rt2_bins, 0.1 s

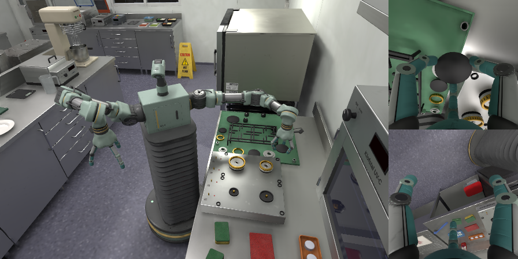R 417 -345 353, 0 0 -100, 0 100 0, 142, tips 0 -82 147, 71 41 147, -71 41 147. L 444 580 106, 0 1 -100, 98 20 0, 68, tips 0 43 146, 37 -20 146, -36 -21 146. Base. Camera 1297 -248 1080, -76 26 -60, 35 93 -5

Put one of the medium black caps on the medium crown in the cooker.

0 128 128 128 128 128 128 0 128 128 128 128 128 128 128 128 128 135 113 134 128 128 128 159 128 128 128 128 128 128 128 128 128 128 128 128
